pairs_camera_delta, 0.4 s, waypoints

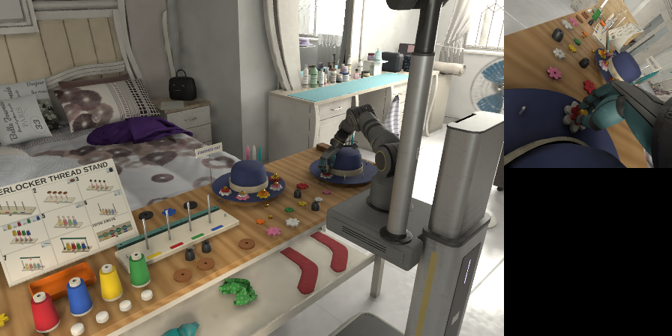R 346 12 1755, 2 92 40, -91 18 -37, 10, tips 12 27 104, 20 49 105, 4 51 105. Base. Camera 784, -2 -91 -40

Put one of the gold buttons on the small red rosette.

position x=+0 y=+0 z=+0 grip=+6 thumb thumb_x=+0 thumb_y=-3 thumb_z=+0 index index_x=+0 index_y=+2 index_z=+0 middle middle_x=+0 middle_y=+4 middle_z=+0 | base forward=+0 left=+0 turn_left=+0.0
